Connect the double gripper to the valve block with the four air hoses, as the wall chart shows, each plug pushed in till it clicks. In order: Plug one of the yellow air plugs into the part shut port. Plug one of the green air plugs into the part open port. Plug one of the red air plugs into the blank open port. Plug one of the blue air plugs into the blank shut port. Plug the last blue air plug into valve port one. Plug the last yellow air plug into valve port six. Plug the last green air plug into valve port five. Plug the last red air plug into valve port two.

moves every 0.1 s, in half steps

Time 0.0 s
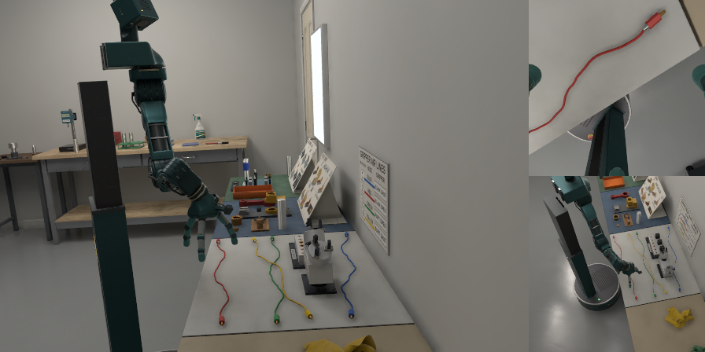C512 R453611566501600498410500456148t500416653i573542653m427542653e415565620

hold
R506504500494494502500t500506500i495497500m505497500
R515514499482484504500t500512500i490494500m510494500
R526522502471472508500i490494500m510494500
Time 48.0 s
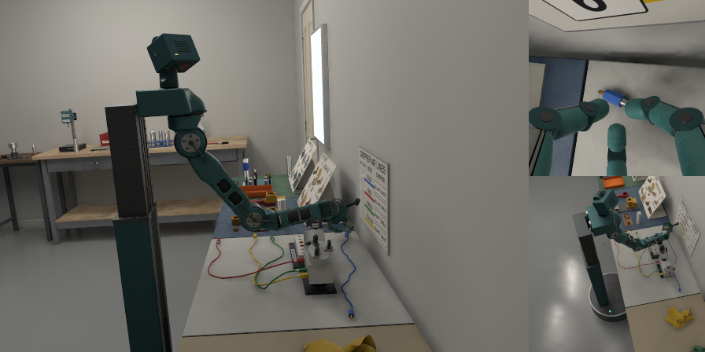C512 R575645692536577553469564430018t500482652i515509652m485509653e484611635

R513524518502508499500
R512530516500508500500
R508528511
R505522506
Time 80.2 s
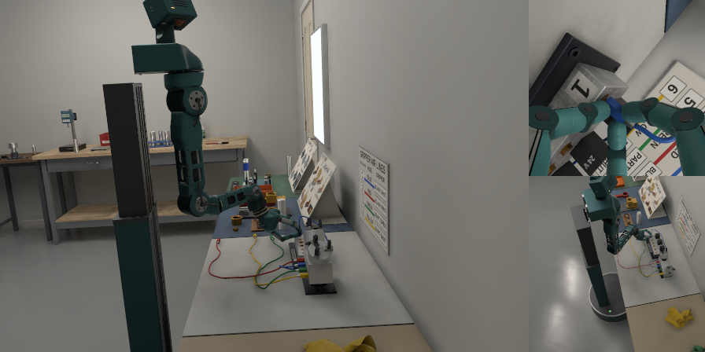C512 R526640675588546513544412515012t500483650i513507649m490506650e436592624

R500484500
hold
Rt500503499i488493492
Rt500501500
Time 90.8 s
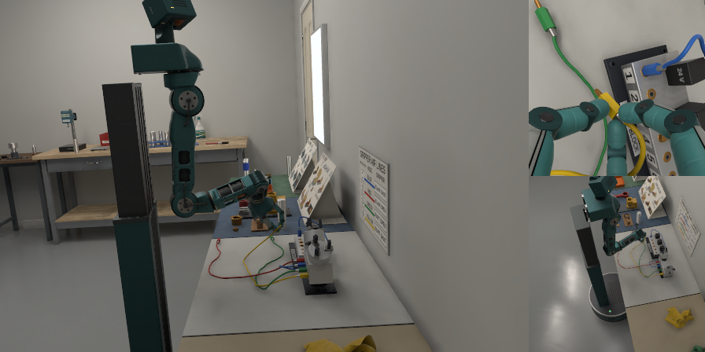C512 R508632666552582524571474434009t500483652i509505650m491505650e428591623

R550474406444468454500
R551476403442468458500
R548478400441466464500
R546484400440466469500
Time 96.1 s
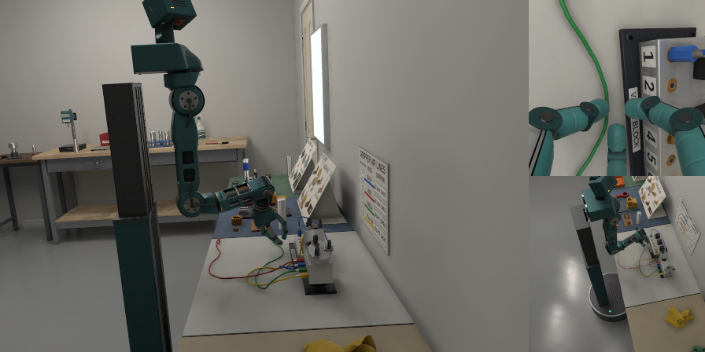C512 R507643665542589518576476440018t500483652i515509652m485509653e433592624

R485504571549540543500
R488500565546542543500
R489498560544542547500
R491498556543540548500
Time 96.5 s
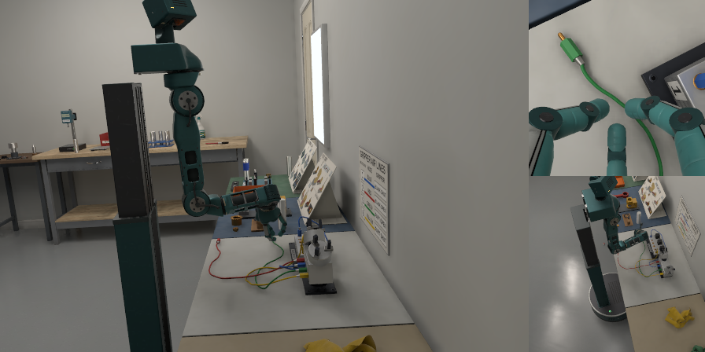C512 R504643679520590538554522419018t500483652i515509652m485509653e437592626

R492498550541538549500
R491496546538538552500
R494496542533536548500
R494500536528530542500
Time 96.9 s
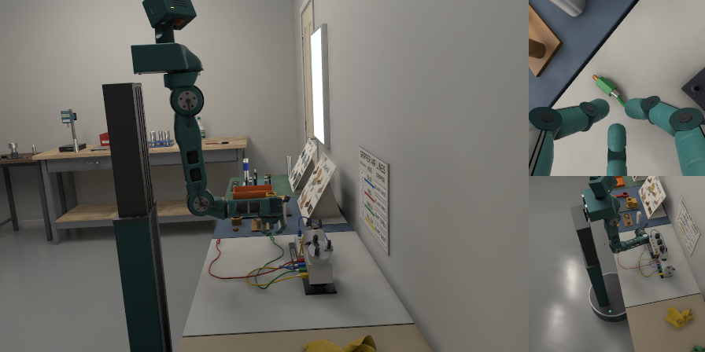C512 R502642688503583556521554419018t500483652i515509652m485509653e441592626

R495512524520520527500
R497522512512512516500
R498518504
hold
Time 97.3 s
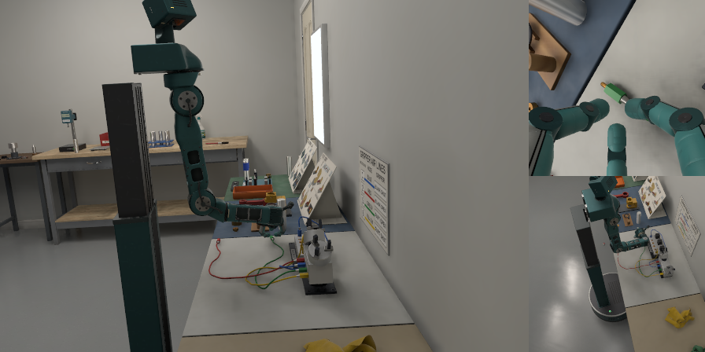C512 R501646692497577564503564423018t500483652i515509652m485509653e442592627

hold
R500500500
R500502503500498500500
R502510513500490500500
R505520524500482500500
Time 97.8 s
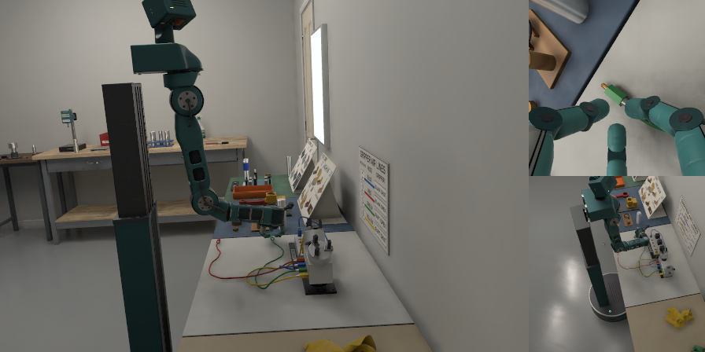C512 R501647694494577564507564424018t500483652i515509652m485509653e444592627

R504526522500484500500
R502528516501488502500
R500522510
R500516503500498500500
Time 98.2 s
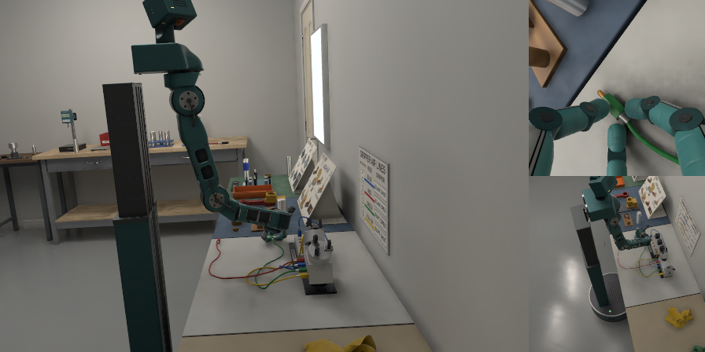C512 R501652697489576564513565425018t500483652i515509652m485509652e453590630

hold
R499506498
R500504500498500501500
hold
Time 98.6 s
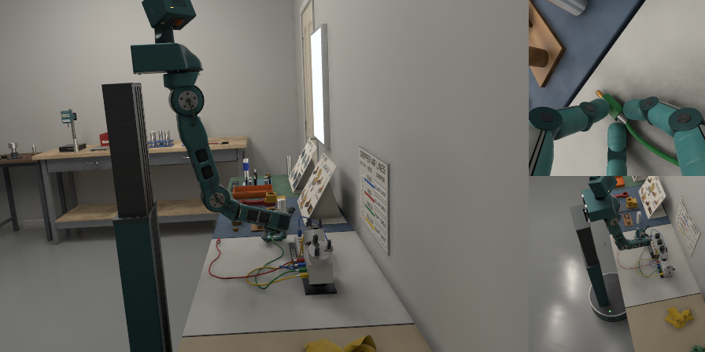C512 R501653697489576564513565425016t500483652i514508652m486508652e454590630

hold
R497504500i492495499m508495499
Ri486492492m514492492
Ri488493492m512493492
Ri491496494m509496494
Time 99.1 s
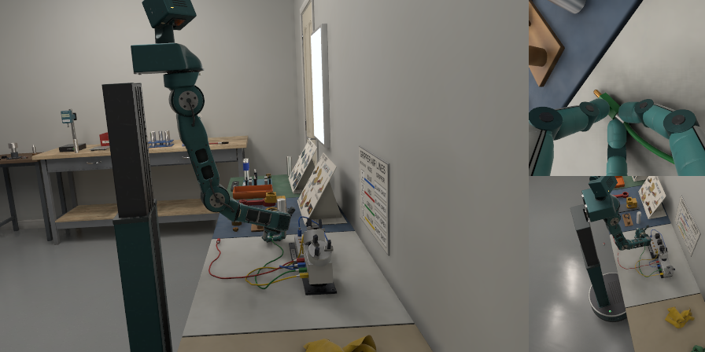C512 R501653697489577563513564424010t500483652i510506650m490505650e453590630

Ri492496495m508496495
Ri492496496m508496496
Ri492496496m508496496
hold
hold
Ri487492491m513492491
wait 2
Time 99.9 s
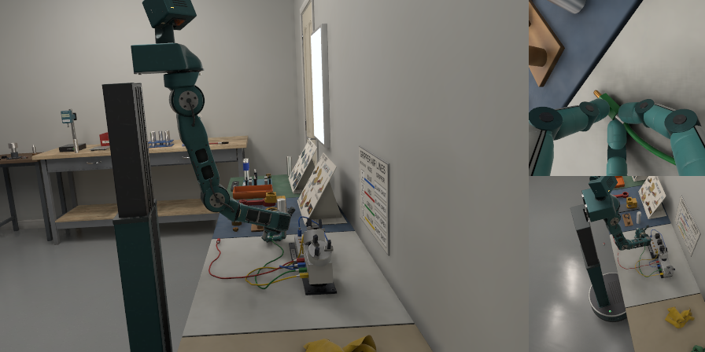C512 R501653697489577563513564424009t500483652i510506650m491505650e453590630

hold
Rm512493492
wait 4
R502478499
R502454496498498494500
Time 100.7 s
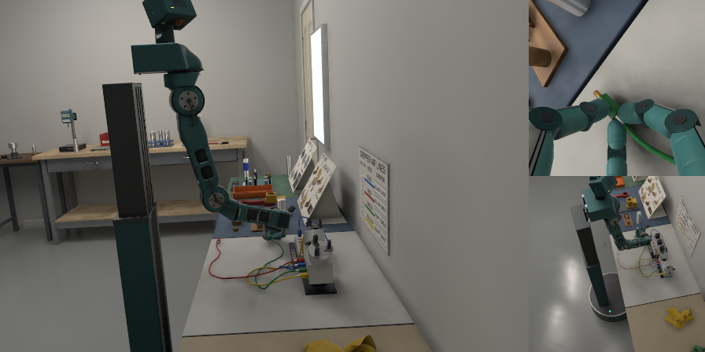C512 R501650697489577563513564424009t500483652i510505650m491505650e453590630

R509442478488490477500
R516442461478482459500
R521450447469478448500
R522458439462476441500
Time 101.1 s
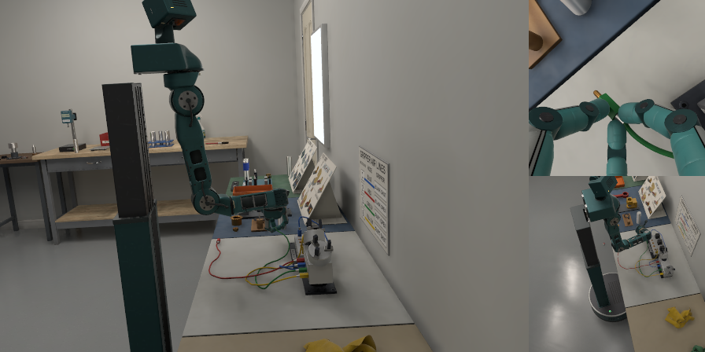C512 R505639687509587548541541418009t500483652i509505650m491505650e445592628

R523464436456476440500
R522468435451478444500
R522470429448480446500
R526472427447480447500
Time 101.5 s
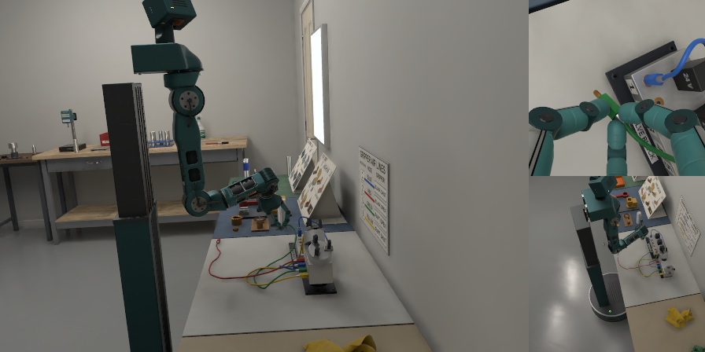C512 R511632671541589519561489421009t500483652i509505650m491505650e438592626

R530472423443478450500
R534474421440476455500
R536480417436476463500
R537488416433478472500
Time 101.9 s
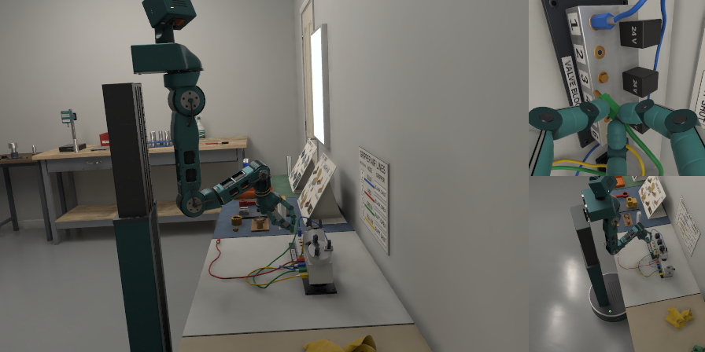C512 R519626653566574492561440449009t500483652i509505650m491505650e434592624

R538498423437480484500
R534512435446484495500
R526530458467492499500
R515538484
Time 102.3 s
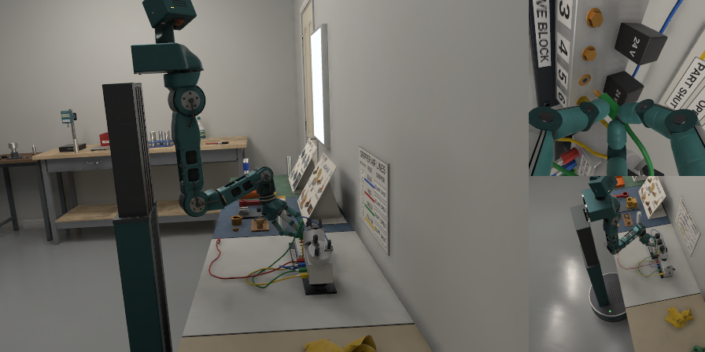C512 R526630641571566476562425476009t500483652i509505650m491505650e436592625

R508526497
hold
R498502501
hold
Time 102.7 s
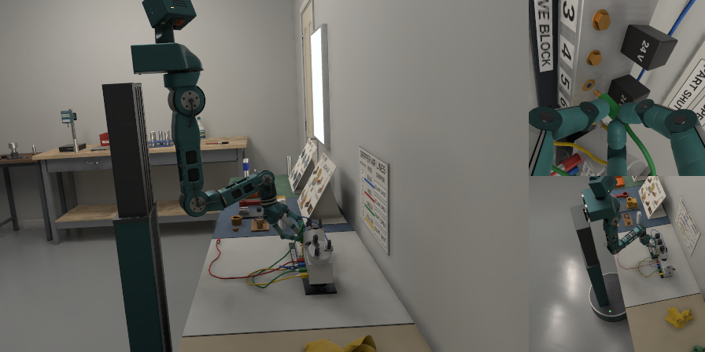C512 R526632641571566476562425476009t500483652i509505650m491505650e436592625

hold
hold
R500506500497500500500
R500512500494500499500
R501512502
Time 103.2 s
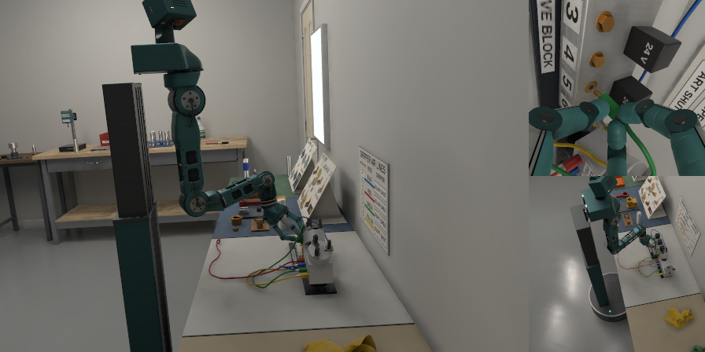C512 R526633641571565474561424478009t500483652i509505650m491505650e436592625

R501510502
R500508500
R499508498
R499510498
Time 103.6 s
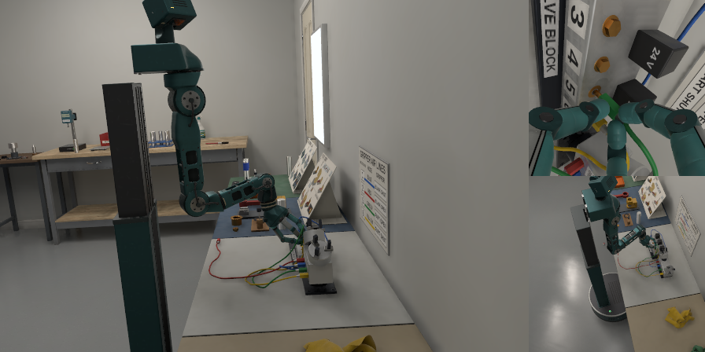C512 R526635641571565474561424478009t500483652i509505650m491505650e436592625

R500510500
hold
hold
hold
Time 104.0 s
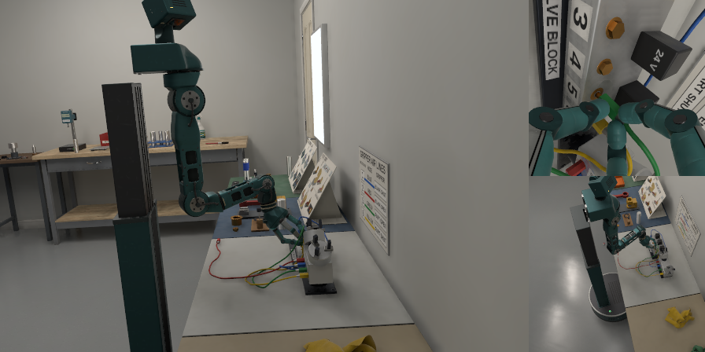C512 R526636641572565474561424478009t500483652i509505649m491505649e436592625

R500512500
R500518500
R499522498
R497526500
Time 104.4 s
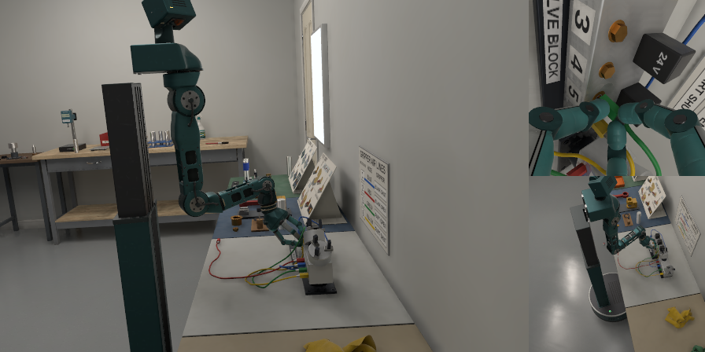C512 R527637641572564474560423478009t500483652i509505649m490506649e436592625

R499530498
R502528499
R497526500
R497524500
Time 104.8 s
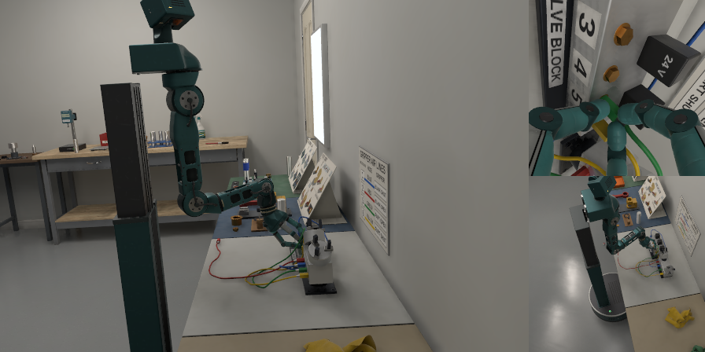C512 R526639641573563474559422478009t500483652i509505649m490506649e436592625

R497516500
R499506498
R500498500
R500492500
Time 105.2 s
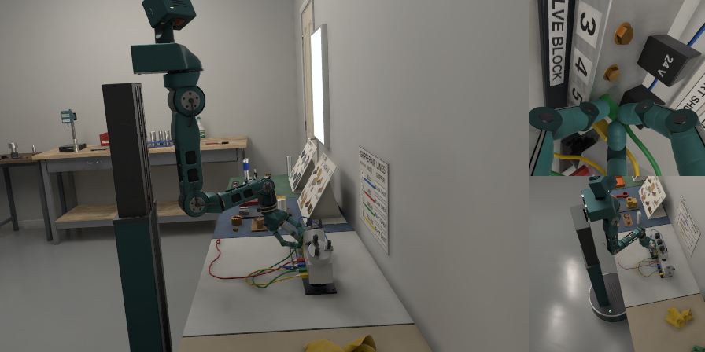C512 R526638641572565474561424478009t500483652i509505649m490506649e436592625

R500492500
hold
hold
Ri507504504m493504504
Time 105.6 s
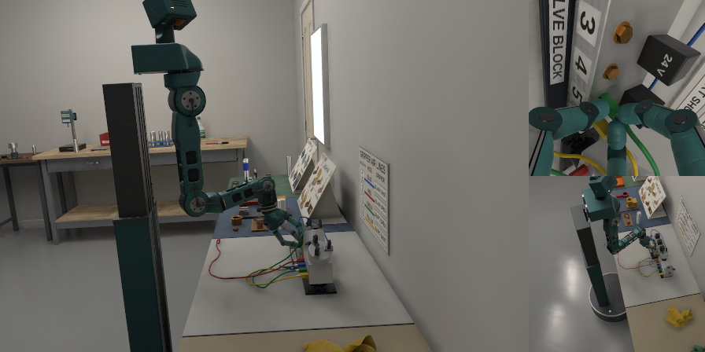C512 R526638641571565474562424478009t500483652i509505649m491505649e436592625

R498494501i509505504m492505504
R480488507i509505505m491505504
R460488517501500502500i505503502
R444494539508500501500i499500500m499500500
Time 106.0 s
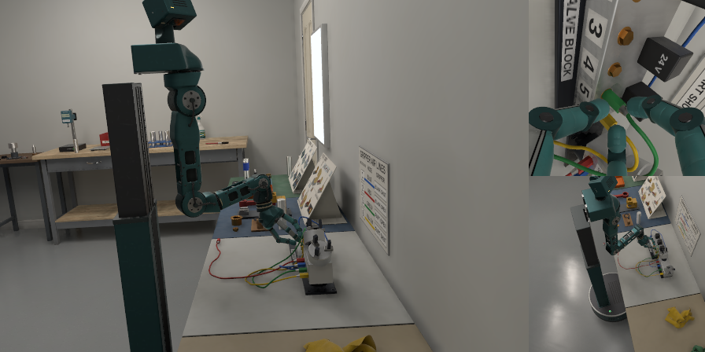C512 R521636644571566475561424477022t500483652i517510654m482510654e434592624

R435504560518502501500m502499499
R431514575526504505500m503498499
R428520585530506508500
R428522588534506510500
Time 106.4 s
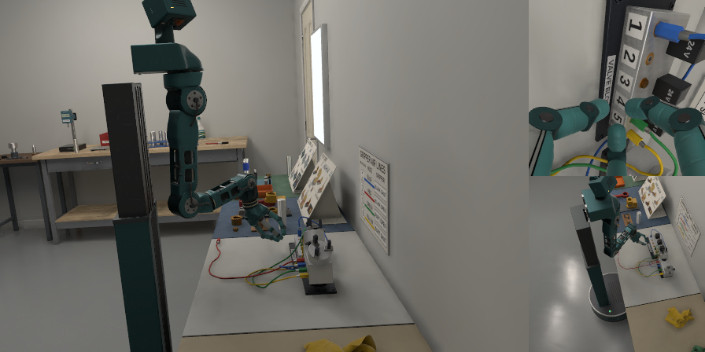C512 R506639661568572485563433461018t500483652i515509653m485509653e429591619

R424520586535506511500
R423516584535506514500
R419516582537504517500
R415514580541504519500
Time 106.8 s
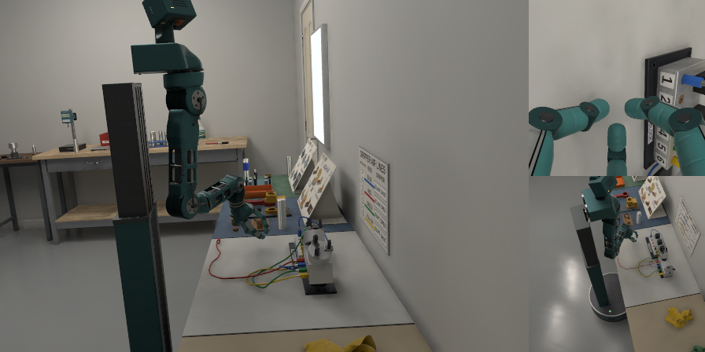C512 R489642679560580503567452443018t500483652i515509653m485509652e428591614

R412510577543506521500
R409506572542506524500
R408504567545506527500
R404502558549506533500
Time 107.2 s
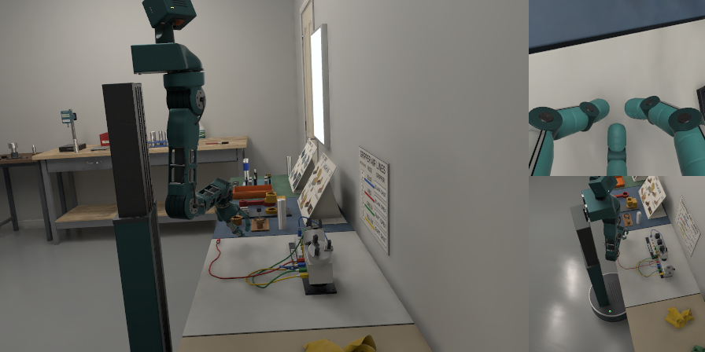C512 R468643695546585526569485429018t500483652i515509653m485509652e429589607

R398500547553508538500
R401498530552514544500
R411498511548520552500
R434498494539526553500
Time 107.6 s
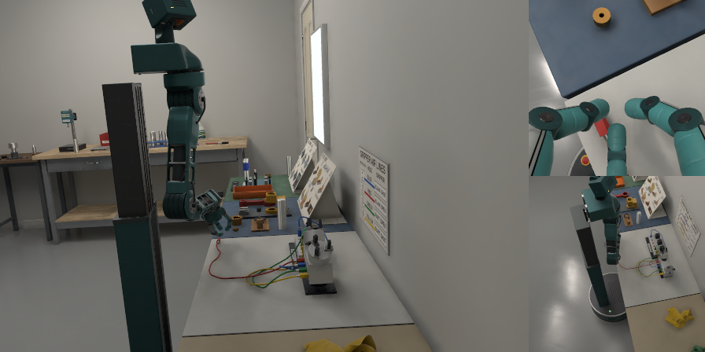C512 R448643701522582552556533424018t500483652i515509653m485509652e429586596

R457498482528528552500
R477498475519530550500
R491500474514530549500
R501502474513530545500
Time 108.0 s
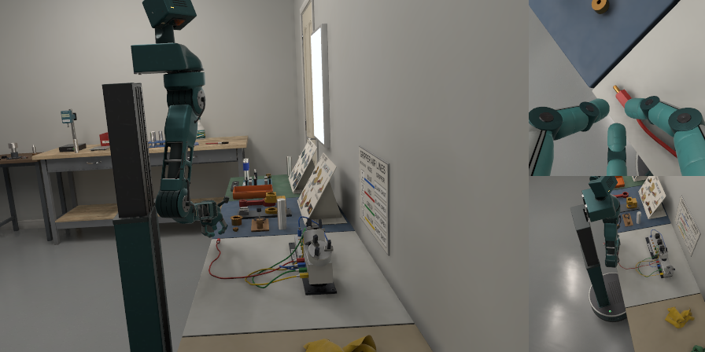C512 R443642696506580560526556422018t500483652i515509653m485509652e426583589

R508504477512528541500
R508512484507520527500
R502520493504510512500
R502516499
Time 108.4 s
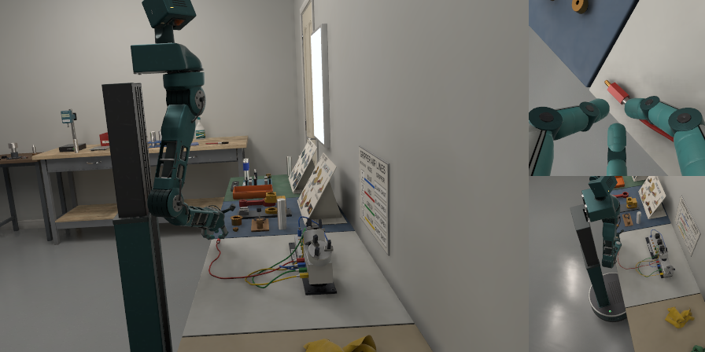C512 R444645693499577564502564423018t500483652i515509653m485509652e421582589

hold
hold
hold
R498510511501500502500
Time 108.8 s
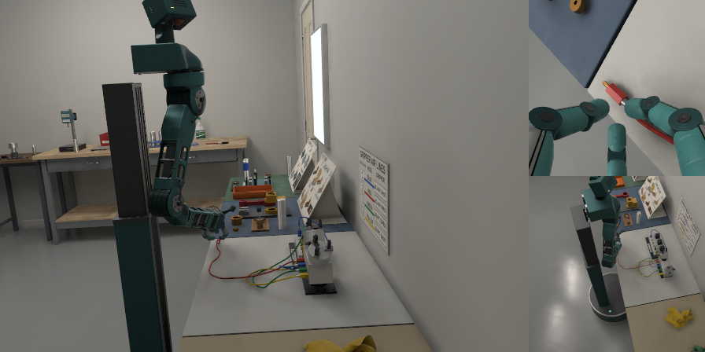C512 R444646693499577564502564423018t500483652i515509653m485509652e420582589

R498522521501502502500
R501528522
R501528514498502501500
R500522507
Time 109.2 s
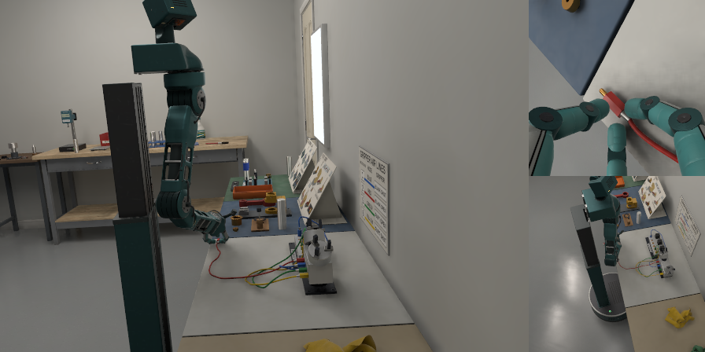C512 R444651697499577564500564423018t500483652i515509653m485509652e426584592

R498514501
R500508500
hold
R500504500500500500500
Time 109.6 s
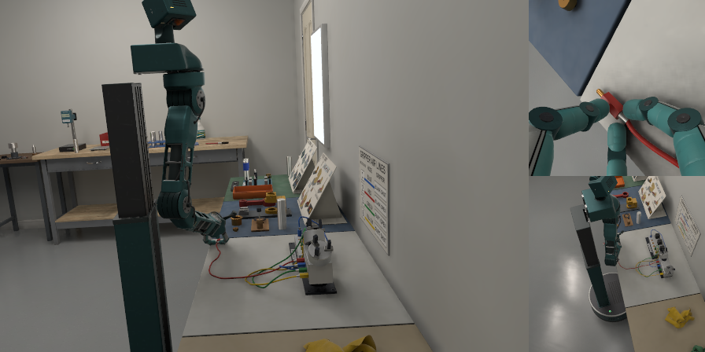C512 R444653697500576565500565424016t500483652i514508652m486508652e426585594

hold
Ri502501501m499501501
Ri492495499m508495499
Ri486492492m514492492
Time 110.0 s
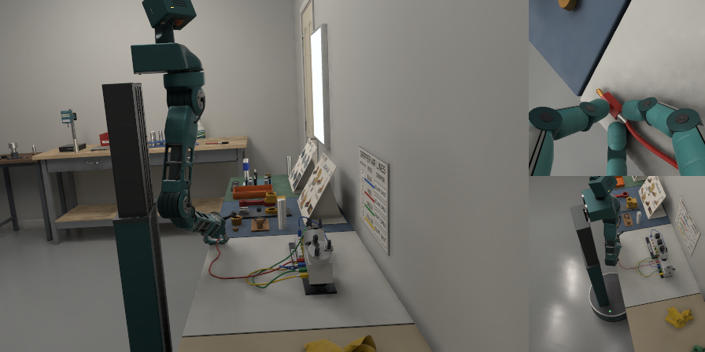C512 R444653697500576565500565424012t500483652i511506652m489506652e426585593

Ri487493492m512493492
Ri491496494m509496494
Ri492496495m508497495
Ri492496495m508497495
Ri492496495m508497495
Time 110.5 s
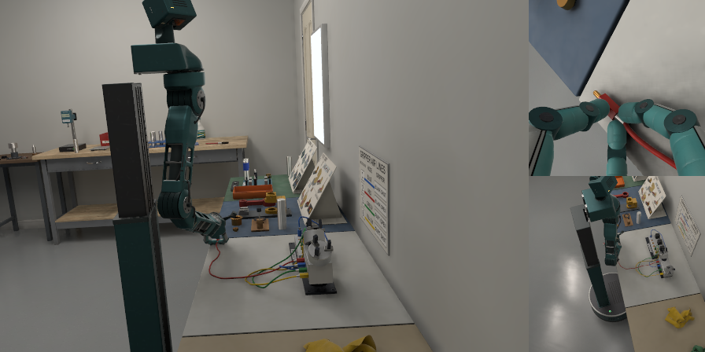C512 R444653697499576564500564424010t500483652i510506650m490506650e426585594

hold
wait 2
Ri487492491m513492491
hold
hold
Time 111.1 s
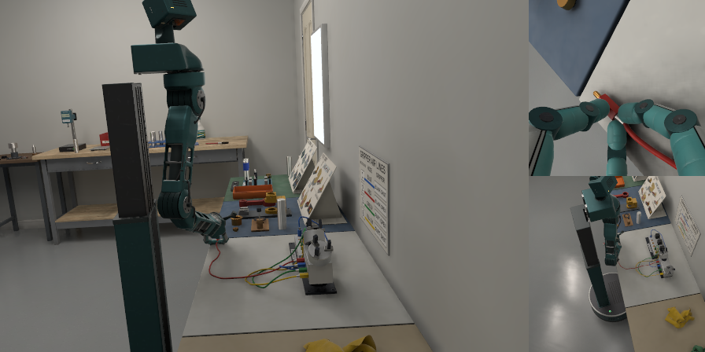C512 R444653697499576564500564424009t500483652i509505650m490506649e426585594

hold
hold
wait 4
R500480500
R498462501499498496500
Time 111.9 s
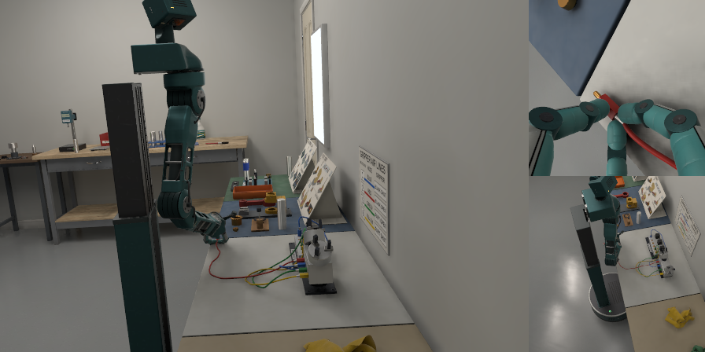C512 R444652697499576564500564424009t500483652i509505650m490506649e426585593

R492454503498488484500
R488458507496478471500
R490468510494470458500
R494476512492466449500
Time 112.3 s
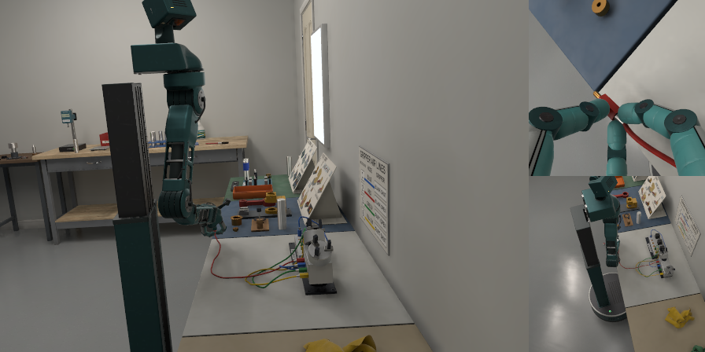C512 R442643698506578563524560423009t500483652i509505650m490506649e428583589

R504486512488464447500
R514492509485464446500
R530496508477464442500
R545498504469466441500
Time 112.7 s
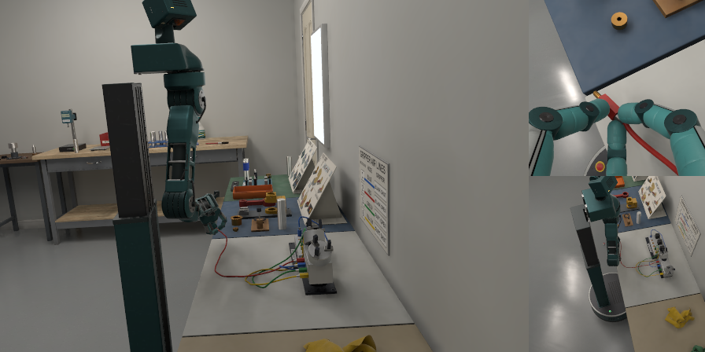C512 R445641700522579558564533430009t500483652i509505650m490506649e430585592

R566494499462468441500
R585490490456472443500
R600488474451476447500
R608488461449478453500
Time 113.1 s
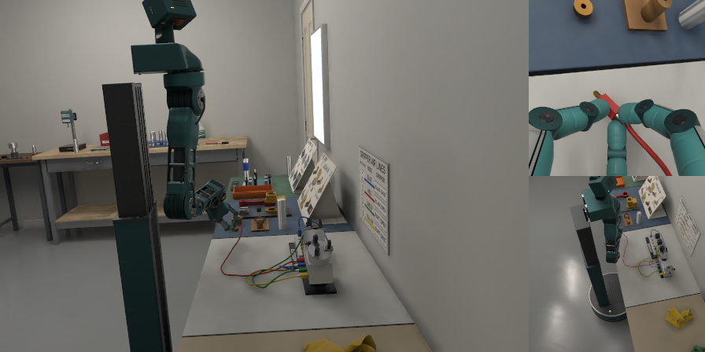C512 R463639697545580540581482444009t500483652i509505650m490506649e429588602

R608488448450478459500
R604486439454478467500
R598484431457478472500
R594482426459476475500
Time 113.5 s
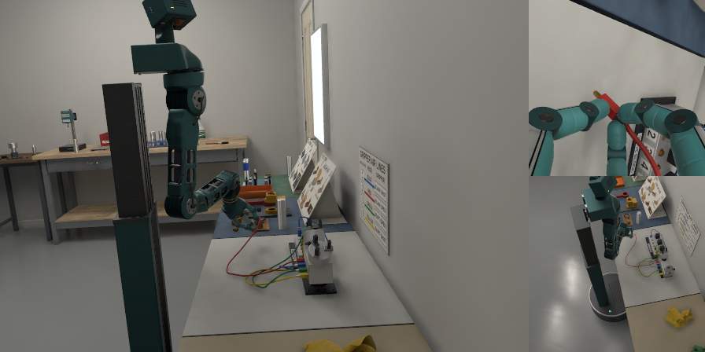C512 R486636684561576522579446470009t500483652i509505650m490506649e428590612

R593478424463474477500
R593474427469472478500
R597470439475468479500
R603470452479466481500
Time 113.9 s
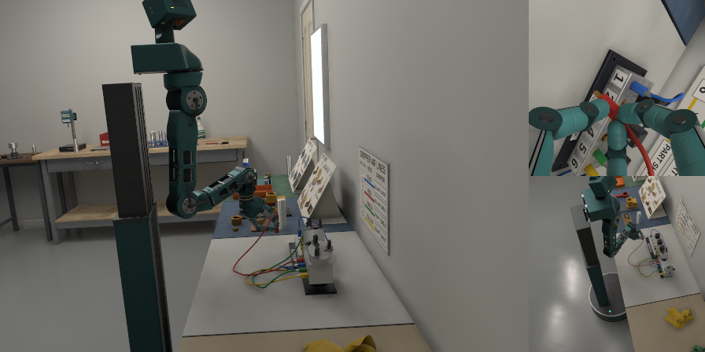C512 R507630668568570519572430500009t500483652i509505650m491505649e428591619

R600480474484466485500
R588494498489470488500
R558516507494482495500
R528530507
